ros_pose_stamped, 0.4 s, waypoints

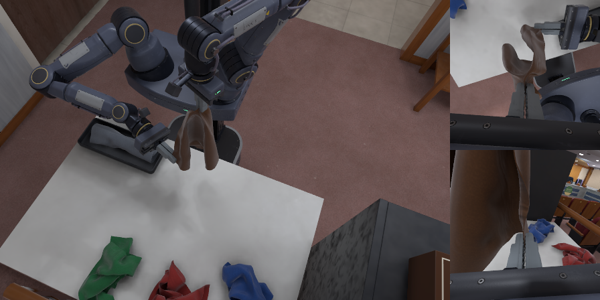R 423 129 1035, 34 93 -13, 91 -28 31, 2. L 346 195 1252, 0 1 -100, -41 -91 -1, 2. Base. Camera 799 403 1940, -45 -13 -88, -36 93 5
right_pose: {position: {x: 0.4227, y: 0.1291, z: 1.0346}, orientation: {x: -0.540, y: -0.524, z: -0.593, w: 0.289}}
right_gripper: {position: 0.0020}
left_pose: {position: {x: 0.3460, y: 0.1955, z: 1.2521}, orientation: {x: -0.978, y: 0.207, z: -0.001, w: 0.003}}
left_gripper: {position: 0.0023}
base: {forward: 0.0000, left: 0.0000, turn_left: 0.000}

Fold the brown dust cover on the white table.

right_pose: {position: {x: 0.4198, y: 0.1129, z: 1.0578}, orientation: {x: -0.614, y: -0.552, z: -0.478, w: 0.299}}
right_gripper: {position: 0.0003}
left_pose: {position: {x: 0.3500, y: 0.2156, z: 1.2508}, orientation: {x: -0.954, y: 0.298, z: 0.000, w: 0.002}}
left_gripper: {position: 0.0000}
base: {forward: 0.0000, left: 0.0001, turn_left: 0.000}
